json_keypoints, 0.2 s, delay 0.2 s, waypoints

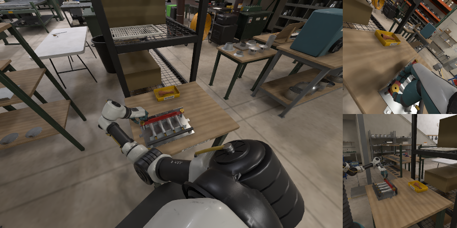R 542 -249 97, 0 -10 -99, 2 -99 10, 32, tips 15 24 124, 23 71 125, 6 70 125, -10 40 66, -22 39 60. Base. Head -42 47. Camera 52 -56 682, 50 -46 -73, -67 -74 0
{"arm": {"points": [542.4, -236.7, 215.9, 541.7, -223.1, 93.9, 542.7, -274.7, 99.1], "thumb": [15.1, 23.7, 124.2], "index": [23.4, 70.7, 125.1], "middle": [6.5, 70.5, 125.3], "ring": [-10.1, 40.0, 66.1], "little": [-21.7, 39.0, 59.6]}, "base": [0.0, 0.0, 0.000], "head": [-0.740, 0.820]}

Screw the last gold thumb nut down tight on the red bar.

{"arm": {"points": [541.7, -233.5, 192.7, 542.7, -221.4, 70.3, 536.9, -275.1, 77.0], "thumb": [15.2, 21.7, 124.4], "index": [23.4, 71.5, 125.0], "middle": [6.5, 71.2, 125.5], "ring": [-10.3, 40.1, 65.4], "little": [-20.7, 38.7, 58.8]}, "base": [-0.1, -0.2, 0.000]}
